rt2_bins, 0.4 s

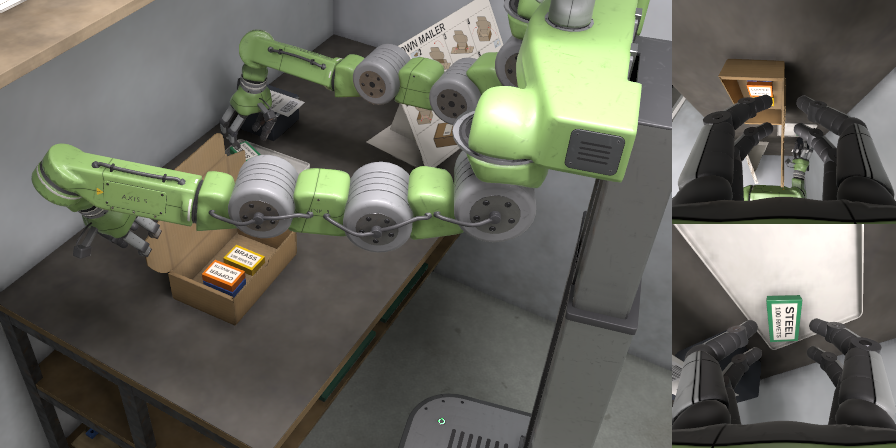R 725 -328 70, 19 -4 -98, 56 83 8, 57, tips 19 -37 146, 18 36 146, -18 36 147, -18 -36 146. L 692 216 217, -8 -46 -88, 99 -16 0, 26, tips 19 21 146, 18 -21 147, -18 -21 147, -18 21 147. Base. Camera 11 1127 1202, 24 -71 -66, -95 -32 0

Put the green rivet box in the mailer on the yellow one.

0 130 126 128 129 129 128 139 128 128 128 128 128 128 128 128 128 128 128 128 128 128 128 128 128 128 202 128 128 128 128 128 128 128 128 128 128 128 128 128 128 128
